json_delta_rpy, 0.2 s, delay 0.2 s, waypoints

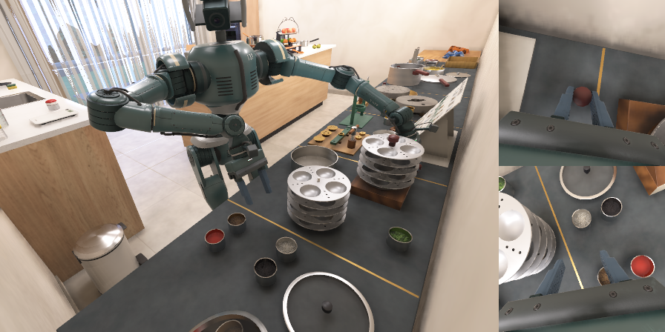R 468 -181 908, 46 4 -88, 8 -100 0, 64. L 615 481 803, 46 10 -88, 21 -98 0, 30. Base. Camera 925 -500 1350, -72 46 -52, 58 81 -7

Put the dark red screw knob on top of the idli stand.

{"right": {"position": {"x": 0.2, "y": 0.6, "z": 1.0}}, "left": {"position": {"x": 0.3, "y": -0.4, "z": 73.4}, "grip": 0.00}, "base": {"forward": 0.4, "left": 0.1, "turn_left": 0.0}}
